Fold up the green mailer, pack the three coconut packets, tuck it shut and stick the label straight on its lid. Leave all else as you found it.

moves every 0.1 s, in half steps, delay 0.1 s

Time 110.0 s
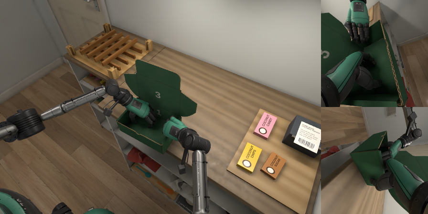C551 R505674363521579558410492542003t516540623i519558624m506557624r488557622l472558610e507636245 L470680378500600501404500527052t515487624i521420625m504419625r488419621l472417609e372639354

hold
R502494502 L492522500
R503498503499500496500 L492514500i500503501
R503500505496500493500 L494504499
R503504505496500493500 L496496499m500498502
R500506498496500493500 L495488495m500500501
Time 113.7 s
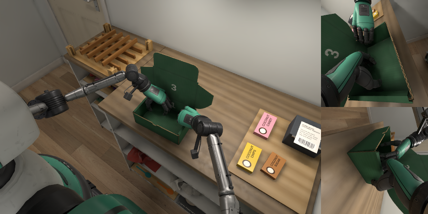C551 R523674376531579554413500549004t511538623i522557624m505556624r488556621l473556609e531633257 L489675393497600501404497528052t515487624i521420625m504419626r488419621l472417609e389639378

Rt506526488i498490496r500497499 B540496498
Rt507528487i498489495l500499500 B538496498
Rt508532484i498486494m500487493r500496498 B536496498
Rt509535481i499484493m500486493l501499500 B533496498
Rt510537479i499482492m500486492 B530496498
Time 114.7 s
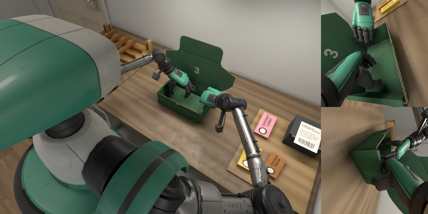C551 R548674400531579553414500551003t512539623i520558624m505556624r487556621l473555609e555633280 L514675417497600501404497529052t515487624i521420625m504419626r488419621l472417609e414639403

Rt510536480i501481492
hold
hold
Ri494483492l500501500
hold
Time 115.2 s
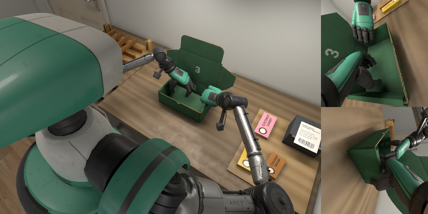C551 R549674401532578553414500551003t516538623i527557624m505556623r488555621l473555609e556633281 L515675418497600501404497529052t515487624i521420625m504419626r488419621l472417609e415639405

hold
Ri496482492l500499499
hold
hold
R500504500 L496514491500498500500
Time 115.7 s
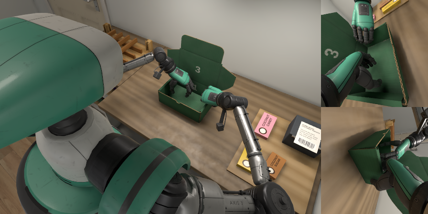C551 R549674401532578553414500551003t515539623i523558624m505556623r487555621l473555609e556633281 L515675418497600501404497529052t515487624i521420625m504419626r488419621l472417609e415639405

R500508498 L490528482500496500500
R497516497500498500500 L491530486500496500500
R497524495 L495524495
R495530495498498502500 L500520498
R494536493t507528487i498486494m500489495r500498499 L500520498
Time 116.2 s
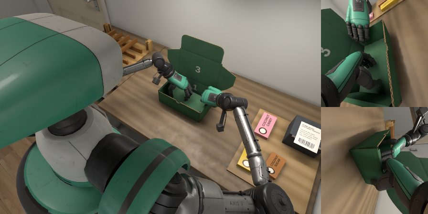C551 R549674400532578555413500550003t514539623i522558624m504556623r487555621l473555608e555633281 L513680416498600501404497527052t515487624i521420625m504420625r488419621l472417609e412642403

R494542493497498505500t503510496i499495498m500496498r500499500 L498522500m501499500
R495546495t502500500i501501500m501500500r500501500l500501500
R496536499499498506500t502499500i501502500m501501500 Li500499501
R500526500501500506500t502500499i501503500m500503500r500503500l500503500 Lm501498501
R502526500501500504500t501501499m500503500 Li500498501
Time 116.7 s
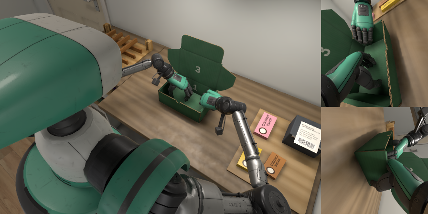C551 R547678400529579555413497549008t512534624i522558624m505556623r487556621l473556608e554635280 L514680416500600501404499526051t515487624i521421625m504421625r488419621l472417609e412642403

R502526500502498502500t502502499i500500501m500501500r500502500l500502500
R502524502i500499500
Rt502504499i500498500m500499500
Li501498501
Rt502505499
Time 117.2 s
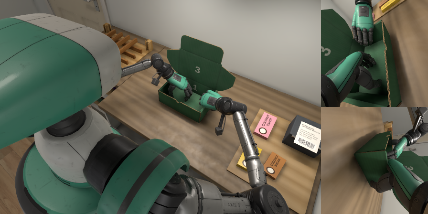C551 R547679400526580554413494550011t513533623i522559624m504558623r487559621l472558608e554635281 L513680416500600501404500526052t515487624i521420625m504420625r488419621l472417609e412642403

Lm500498501
R504526499t502506499
R504528499
Lm499498501
Rt502503498i500503500m500503500r500504500l500504500
R504522501t503495500i500510501m500510501r500511501l499513501
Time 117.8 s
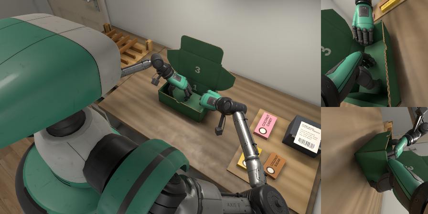C551 R547679400526580554414495550010t513533624i522558625m504558623r487559621l472558608e554635281 L513680416500600501403500526052t515487624i521420626m504419625r488419621l472417609e412642403

R504516499503498495500t504487501i499516501m500516502r500512501l500516501 L500522500
R504500499503498493500t503479501i499519501m500518502r500514501l499517501
R504484499500498492500t500482501i499514500m500515501r500513500l501514500 Lm499498501
R499466494501500494500t498490500r500511500l501510499
R493454487497506497500i500503500 Li501496500
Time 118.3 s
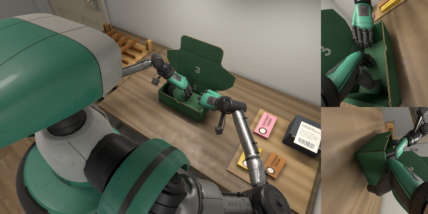C551 R547678399528580553413498550050t517514624i521580626m504579626r487577622l472580610e555634281 L514680416500600500404500526051t515487624i521421626m504420625r488419621l472417609e411643403

R485450479492510502500
R478448476488514509500i500501500
R483448481477518517500
R492454490470520523500 Li501495501
R495462497470518523500
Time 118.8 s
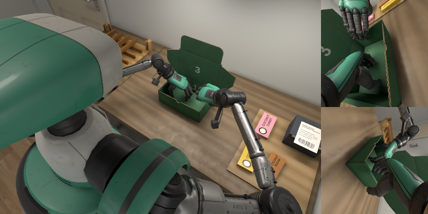C551 R543665393529586541419499558057t515511624i521583626m504583626r487583622l473585609e558629279 L514680416500600501404500526052t515487624i521421625m504419625r488419621l472417609e412642403

R498472500476512520500
R502486502486506511500
R502496502 Lm500499501
Li501494500
hold
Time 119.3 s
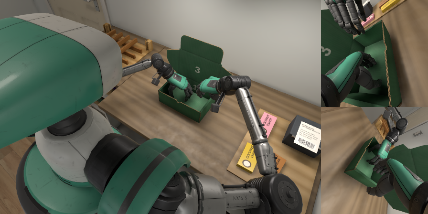C551 R542659392520595523425500566057t515511624i521583626m504583626r487583622l473585609e559626285 L514680416500600501404500526052t515487624i521421625m504419625r488419621l472417609e411642403

hold
hold
R503504503
R505506503 Li501493501
R505504503
Li500493501
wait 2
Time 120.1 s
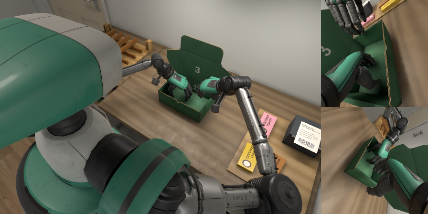C551 R542659392520595523425500566057t515511624i521583626m504583626r487583622l473585609e559626285 L514680416500600501404500526052t515487624i521420626m504419625r488419621l472417609e411642403

R527498484508508519500t500497500i500503500m500503500r500504500l500503500
R553494463517516539500t500495500i500505500m500506500r500506500l500505500 Li500493500
R567492452523518548500 Li500493500m500500501
R567492452523518548500
R566492455521518549500e489502435
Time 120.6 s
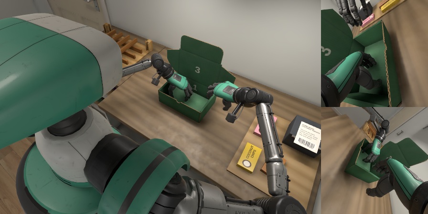C551 R551657385498594534436472571066t515506624i521588626m504588626r487588622l472591609e558627273 L514680416500600501404500527052t515487624i521421625m504419625r488419621l472417609e411642403

R567494458521516547500 Li500492500
R572496474517514537500
R579498497512512528500
R582498529508506517500 Lm501500501
R578500554
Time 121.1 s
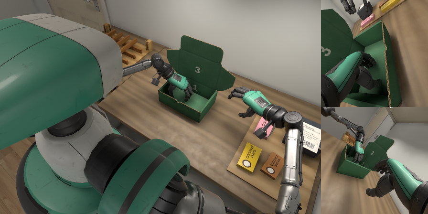C551 R569655379473582550460443572067t515506624i521588626m504588626r487589622l473590609e555630265 L514680416500600501404500526053t515487624i521419625m504419625r488419621l472417609e411643403

R558502569
R536502570498502498500
R501502559e500492553
R476502546e499498523
R467502528e498504500
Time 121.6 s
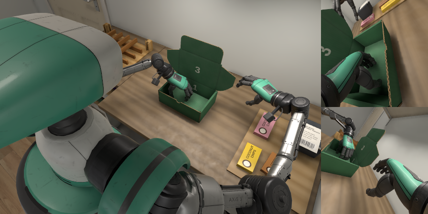C551 R578655395472582550461443572067t515506624i521588626m504588626r487589622l473590609e556631287 L514680416500600501404500527053t515487624i521419625m504419625r488419621l472417609e411642403

R470502511 Li500495501
R468500487500498500500
R464502469500496500500
R457502464500490500500 Lm500500501
R450502470500482500500 Li500495500
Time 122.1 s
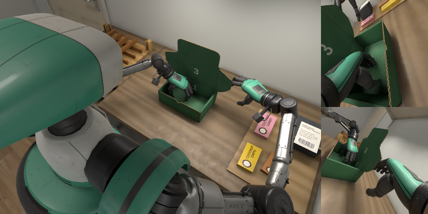C551 R568655392472582550459443571067t515506624i521588626m504588626r487589622l473590609e556633281 L514680416500600501404500526052t515487624i521419626m504420625r488419621l472417609e411642403

R443502484500476500500
R442502499500474500500
R439502512500474502500i501502500
R441502519498476502500
R442502525498478500500i502503499e498500535 Li500495500
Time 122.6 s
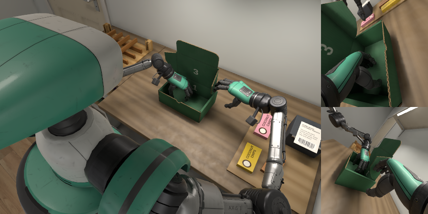C551 R553655390461582543445442561067t515506624i520587626m504588626r487589622l473590609e555634280 L514680416500600501404500526052t515487624i521419625m504420625r488419621l472417609e411642403

R445500529500482500500i501501500m500501500
R455500528500488500500 Li500496500
R465502526500492500500i499499500 Lm500499501
R483502516l499502499 Li500496501
R495502507l499503499
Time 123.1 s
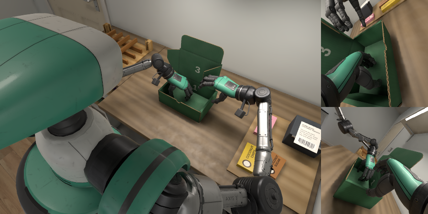C551 R540655396457582538438442554067t515506624i521588625m504588626r487589622l473589609e553635288 L514680416500600501404500526052t515487624i521419625m504420625r488419621l472417609e412642403

hold
hold
R511502475498504500500l498504499
R521502446500510500500
R529502430500516500500
R533502427500522500500e506480400 Li500497500
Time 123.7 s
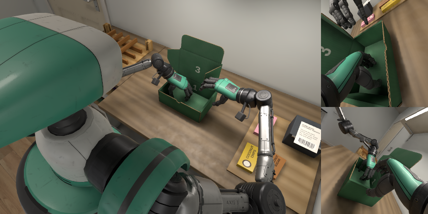C551 R542655391458582540440442556067t515506624i521588625m504588625r487589622l472592608e554636282 L514680416500600500404500527052t515487624i521419626m504420625r488419621l472417609e411642403

R541502425500530500500l501499500
R549500426498534498500t500498500i500502500m500502500r500502500l501500500 L496518499t500503500i500494500m500496501r500497500l500498500
R565498442493524489500t500493500i500508500m500507500r500507500l500505498 L496502499t500508500i500488500m500489501r500492500l500493500
R584498465489508478500i500507500 L498482500i500487500m501488501
R605498485483494469500l500503499 L500456502i500493499m501490500l501497500
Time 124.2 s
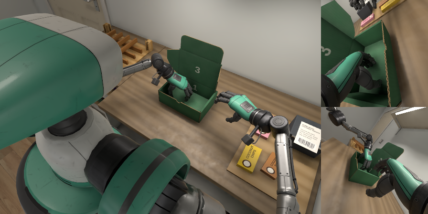C551 R555655372472584547454445570073t515503624i521591625m504591626r487591622l472594608e554627256 L513680415499600501404499526059t515490624i521414626m504417626r488416621l472413609e411642403

R618498496478484464500 L498436502i500502500m500499499l500499500
R619498500477480462500 L490426502500498500500i500505500m500503499
R615498501477480462500e525474595 L484420503499496496500
R605506501478480464500 L474428510495498487500m500502500
R593516502480482467500 L465444518493498477500
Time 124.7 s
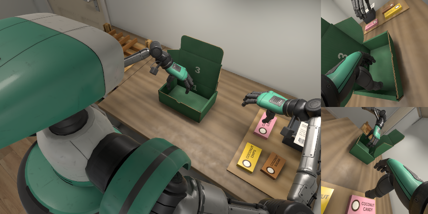C551 R586655369496595530432475569081t515499624i521595625m504595625r487596622l472597606e560623273 L512664416499600501403499525069t515495624i521411625m504411625r488411621l472409609e411638406

R572522502484486473500 L453468529488500466500
R553520500487490480500 L445486537486502456500
R531512499493494487500 L441494540485502450500
L440496542487500450500
R502502500 L437498547488500456500
